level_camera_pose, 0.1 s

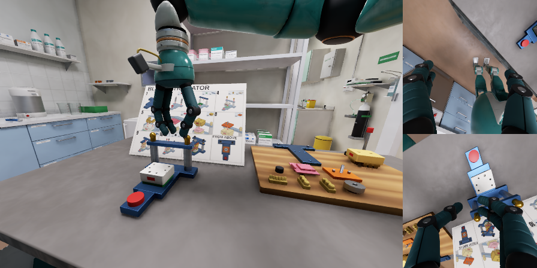R -55 62 286, -1 100 0, -81 0 59, 27, tips 0 -22 145, 12 22 146, -12 22 147. L -326 -25 79, 0 100 0, 91 0 41, 126, tips 0 75 145, 12 -74 147, -12 -74 147. Base. Head -24 14. Camera 206, 0 25 97, 100 0 0
R486515321499600500419500559027t500500500i500500500m500500500 L418494270500600500591500541126t500500500i500500500m500500500 B500500500 E500500

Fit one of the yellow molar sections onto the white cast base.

R491516321500600500438500579023t500501500i500498499m500497499 L419494270500600500591500541126
